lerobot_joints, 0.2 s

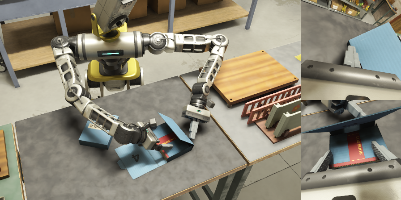R joints 78 -12 -67 33 -66 79 -76, 485 191 846, -34 73 -59, 91 42 0, 109. L joints 50 89 -64 121 -129 22 60, 490 319 840, 82 -30 -49, -13 -93 35, 0. Torso joints 254. Base. Camera 1224 46 1804, -70 9 -70, 11 99 2
{"right_j1.pos": 78.5, "right_j2.pos": -12.4, "right_j3.pos": -66.9, "right_j4.pos": 33.0, "right_j5.pos": -65.7, "right_j6.pos": 78.6, "right_j7.pos": -76.2, "right_grip.pos": 100, "left_j1.pos": 50.3, "left_j2.pos": 88.8, "left_j3.pos": -63.8, "left_j4.pos": 121.3, "left_j5.pos": -129.4, "left_j6.pos": 21.6, "left_j7.pos": 60.0, "left_grip.pos": 0, "t1.pos": 253.8, "forward.pos": 0.0, "left.pos": 0.0, "turn_left.pos": 0.0}

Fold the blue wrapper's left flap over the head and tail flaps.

{"right_j1.pos": 77.9, "right_j2.pos": -12.8, "right_j3.pos": -67.9, "right_j4.pos": 32.3, "right_j5.pos": -67.0, "right_j6.pos": 78.2, "right_j7.pos": -76.8, "right_grip.pos": 100, "left_j1.pos": 52.4, "left_j2.pos": 86.5, "left_j3.pos": -63.1, "left_j4.pos": 120.1, "left_j5.pos": -120.4, "left_j6.pos": 26.0, "left_j7.pos": 46.5, "left_grip.pos": 0, "t1.pos": 252.6, "forward.pos": 0.1, "left.pos": -0.1, "turn_left.pos": 0.0}
